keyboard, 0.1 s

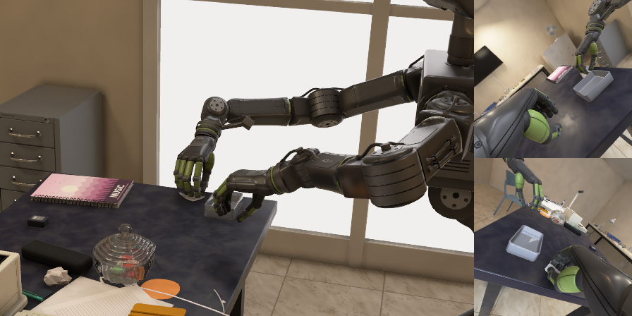R -58 748 1778, 2 95 -31, -41 -28 -87, 3, tips 23 57 116, 21 74 125, 4 75 124, -12 73 121, -28 76 109. L 22 691 1537, -33 93 17, 82 37 -43, 19, tips 15 -30 124, 21 -64 125, 4 -64 126, -12 -64 121, -27 -66 109. Camera 756, 1 35 94, 100 -4 0

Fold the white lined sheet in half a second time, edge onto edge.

R> index 0 2 0
